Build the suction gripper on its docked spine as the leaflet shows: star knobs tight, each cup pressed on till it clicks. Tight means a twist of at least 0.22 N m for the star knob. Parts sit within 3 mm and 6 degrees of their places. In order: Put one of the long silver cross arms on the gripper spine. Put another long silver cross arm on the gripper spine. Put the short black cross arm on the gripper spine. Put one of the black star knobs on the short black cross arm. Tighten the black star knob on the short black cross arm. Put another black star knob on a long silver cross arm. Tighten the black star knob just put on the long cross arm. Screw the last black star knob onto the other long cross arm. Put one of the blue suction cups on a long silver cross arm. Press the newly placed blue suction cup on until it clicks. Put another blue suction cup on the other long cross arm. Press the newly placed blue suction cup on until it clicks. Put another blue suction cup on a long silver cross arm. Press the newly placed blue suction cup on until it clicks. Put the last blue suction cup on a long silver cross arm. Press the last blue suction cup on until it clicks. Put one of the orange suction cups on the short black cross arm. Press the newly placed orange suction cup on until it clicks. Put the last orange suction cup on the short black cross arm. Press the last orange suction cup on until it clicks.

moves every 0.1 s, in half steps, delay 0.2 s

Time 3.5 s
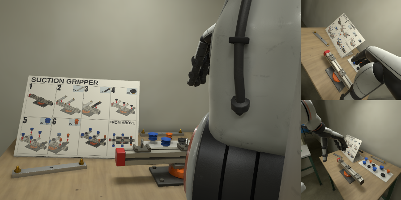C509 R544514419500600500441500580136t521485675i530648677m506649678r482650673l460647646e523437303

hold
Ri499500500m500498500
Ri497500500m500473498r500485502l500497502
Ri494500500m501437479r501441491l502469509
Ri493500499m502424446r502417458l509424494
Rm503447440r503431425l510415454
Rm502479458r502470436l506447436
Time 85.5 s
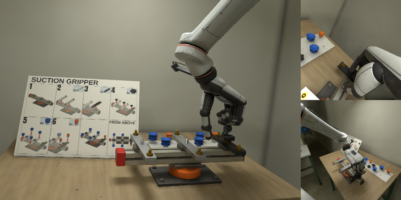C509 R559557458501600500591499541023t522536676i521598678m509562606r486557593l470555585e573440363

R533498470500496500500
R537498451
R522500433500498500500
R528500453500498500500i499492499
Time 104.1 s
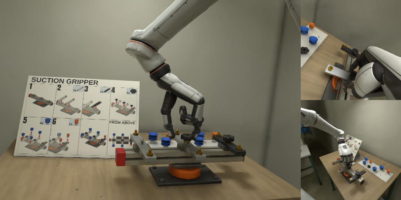C509 R528557452501600499600499503025t521536676i521603678m509562602r486558590l469556580e556448375

R496498432i499492499r500500501l500500502
R507498446i500489498l500500502
R557498473i501487498
R571500505m500500501
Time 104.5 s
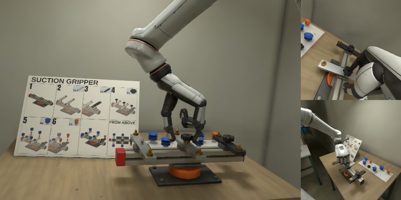C509 R529557441500600500600500503024t521535676i521600678m509562604r486558593l469556583e559445369

R527498536i500501500r500500501l501500501
R496500556i500504501
R509500565t507503501
R497500553502502498500t509507500
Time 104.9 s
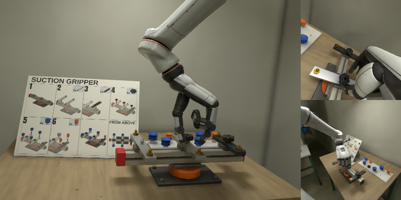C509 R536557446499600499600501503029t514529677i522596678m509562605r486558594l470556584e561444371

R447500526t507512499
R433500490t502505499
R476500458t499500500m500500501
R508498442i499500500
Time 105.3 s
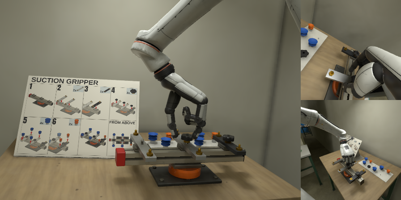C509 R529557453500600500600500502022t523536676i522598678m509562605r486558594l470556584e557448376

R496498432t498498500i498497499
R505498446t499499500i499492498
R555498473498502500500i500490498
R571498505i500494499
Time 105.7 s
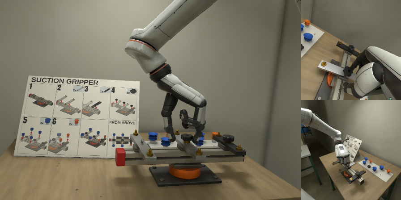C509 R528557442500600501600500502027t522535677i521604679m509562606r486558594l470556584e558445371

R527498536i500499500
R498500557i500501501
R509500565500502498500t506503500
R497500553t508508499
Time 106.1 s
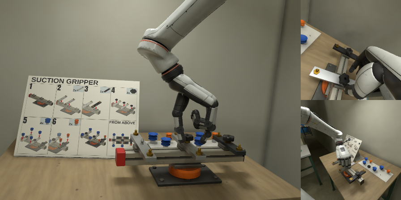C509 R536557444500600500600501502028t515530677i521597678m509561605r486558594l470556584e562443369

R449500526t506511499
R435500490t502505500
R476500458t499500500
R506498442
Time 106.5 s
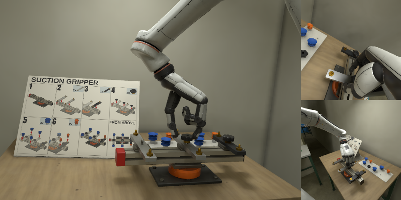C509 R530557453500600499600500501023t523536676i521598678m509561605r486558594l470556584e557448376

R494498431t498498500i499496499
R505498446500502502500i499491498
R557498473i500489498
R571498505
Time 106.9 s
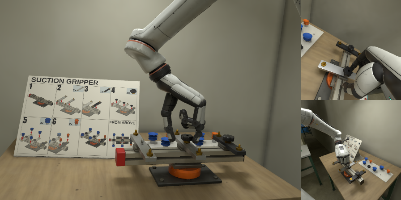C509 R529557441500600501600500501025t522535677i521600678m509562606r486558594l470556584e559445370

R527498536i500500501
R498500557i500501500
R510500566500502498500t506504500i500501500
R522500552t508509500
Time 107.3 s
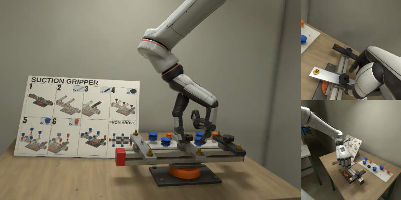C509 R536557446499600500600501501031t515528677i521597678m509561605r486558594l470556584e561445371

R519500525t506512499i500501500
Rt503509498
Rt500501499
Rt498498500
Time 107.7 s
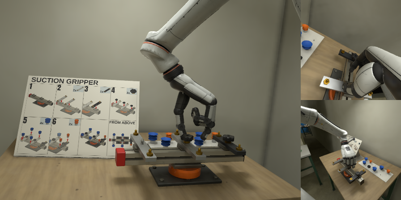C509 R539557453500600499600500499021t524537676i522598678m509562606r486558594l470556584e561446375

R476498499t497497501
R431498499
R429500487
R476500460
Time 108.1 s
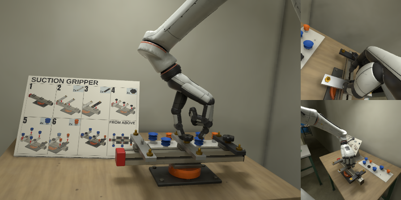C509 R535557453500600500600500499023t522535677i522598678m509562606r486558594l470556584e559447375

R506498442
R494498431
R505498446500502502500i499491499
R555500471i500489499
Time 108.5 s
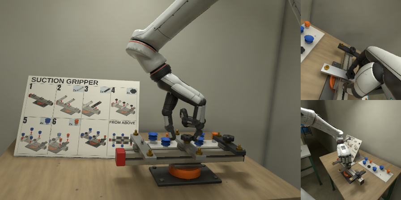C509 R528557443500600501600500500028t521535677i521606679m509562606r486558594l470556584e558446371

R569498504498502500500
R529498539i500499500
R500498557498502500500i500502500
R510500566t506503500
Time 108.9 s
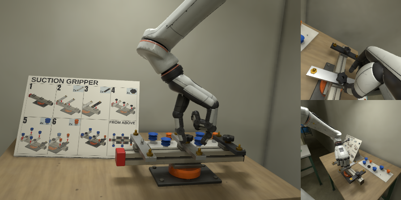C509 R537557442500600500600500499025t518533677i521596678m509561605r486558594l470556584e563443368

R499500553t509508499
R449500526t507511498
R434498492t502505499
R476500460t499500500
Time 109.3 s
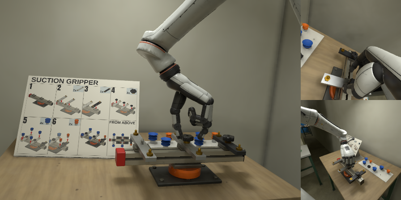C509 R532557454500600499600500498023t523535676i521598678m509562606r486558594l470556584e557448377

R504498444t498498501
R492498433500502502500
R503500446t499499500i499491499
R555500471t499500500i500489499
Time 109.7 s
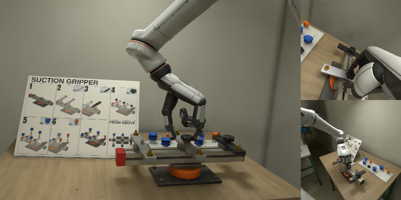C509 R529557445500600500600500498028t522535677i521606679m509562606r486558594l470556584e557447374

R571498505
R529496537498502502500i500499500
R500498557i500501500
R510500566500502498500t506504500i500502500
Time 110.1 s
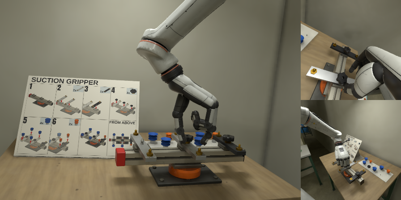C509 R537557443499600500600501498026t516532677i521596678m509561605r486558594l470556584e562444369

R499500551t508509499
R449500526t506512499
R434498494t502505499
R475500462t499500500
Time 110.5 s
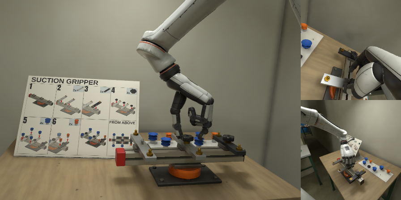C509 R532557453500600499600500497023t523536676i521598678m509562606r486558594l470556584e557448377

R504498444t498498500
R492498431500502502500
R503500446i499491499
R555500471i500489499
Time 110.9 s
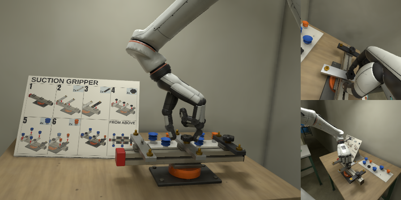C509 R529557446500600500600500497027t522536676i521606679m509562606r486558594l470556584e557447374

R569498502
R529496537i501500500
R502498558498502500500i500502500
R513500564
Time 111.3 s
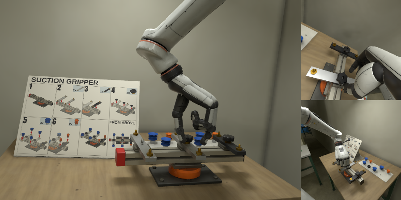C509 R536557443499600500600501497026t516532677i521596678m509561605r486558594l470556584e562444370

R499500551t508509500
R449500528t506512499
R429500507t502505499
R457500499t499500500
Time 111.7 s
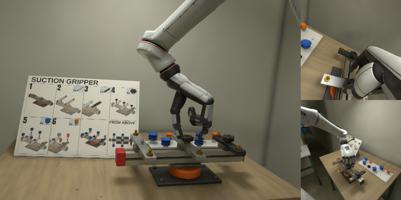C509 R535557453500600499600500496025t522534677i522598678m509562606r486558594l470556584e559447376

R492498498502500500500t498498500
hold
hold
hold
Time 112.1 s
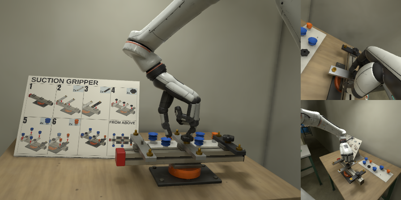C509 R527557454501600500600499496023t522536676i522598678m509562606r486558594l470556584e554450379

R512500472
R520498447
R504498433
R488498434
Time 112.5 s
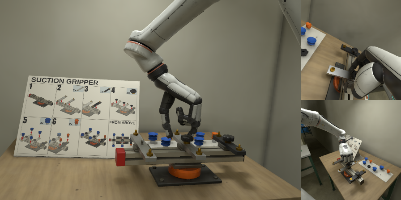C509 R529557450500600500600500496026t522535676i522603679m509562606r486558594l470556584e556448375

R524500456500502500500i500490499
R571500483i500490499
R555498520498502502500i500497499
R508496549498502500500i500501500
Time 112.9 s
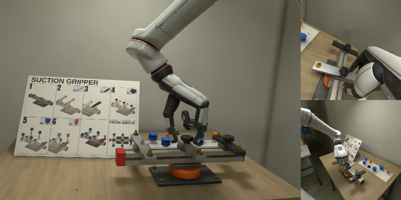C509 R535558440500600501600500496023t521535676i521597678m509562605r486558594l470556584e562443368

R503498562
R513500562500502498500t508506500
R479500540t508510499
R432500512t505510499
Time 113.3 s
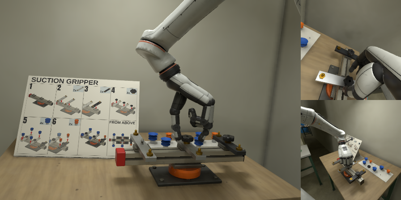C509 R536557450500600500600500495032t518526677i522598678m509562606r486558594l470556584e560445373

R448498477t500502500
R492500449t498499500
R501498437
R487498436500502502500
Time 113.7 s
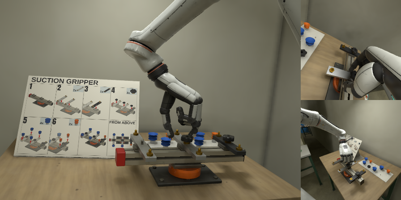C509 R528557451501600500600499495023t523537676i523601679m509562606r486558594l470556584e555449377

R524498456t499499500i499490498
R571500482i500490498
R555498518498502502500i500497500
R510498549i500501500
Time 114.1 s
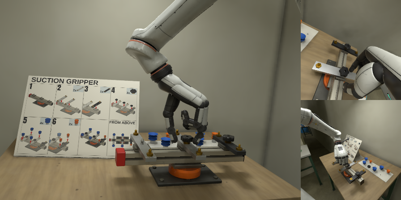C509 R532557440501600501600499494023t521535676i521598678m509561605r486558594l470556584e559445370

R505500564
R515500563t509505500i500501500
R479498542t511510500
R432498514t506511499
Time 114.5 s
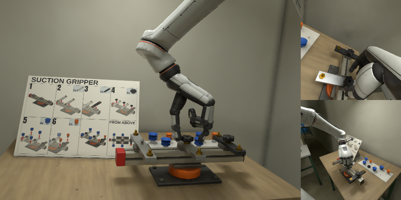C509 R536557450500600499600500494033t516525677i521597677m509562606r486558594l470556584e560446373

R448500477502502498500t500502500
R494500450t498499500
R500498434t497498500
R489500428
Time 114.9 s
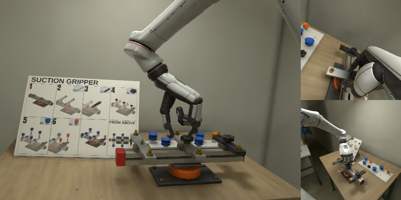C509 R528557452501600501600499493022t524537676i523598678m509562606r486558594l470556584e554449378

R523498450i498491499
R569498482i500492499
R554500518i500498500
R512498550
